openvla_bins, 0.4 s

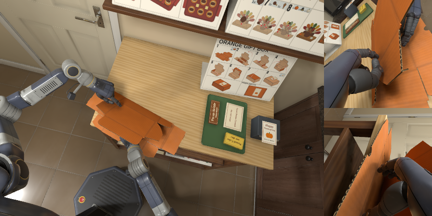R -144 117 961, 27 -39 88, -87 -49 5, 92, tips 15 -7 124, 21 100 125, 4 100 125, -12 101 122, -28 100 104. L -266 -41 942, -2 37 93, -97 -24 8, 0, tips 33 -78 95, 29 -111 121, 6 -40 64, -10 -37 59, -22 -38 54. Base. Camera 1876, 9 -35 -93

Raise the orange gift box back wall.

128 128 128 128 128 128 204 128 128 128 128 128 128 128 128 128 128 128 128 128 128 128 138 125 154 128 131 135 0 128 128 128 128 128 128 128 128 128 128 128 128 128 128 128 128 128 128
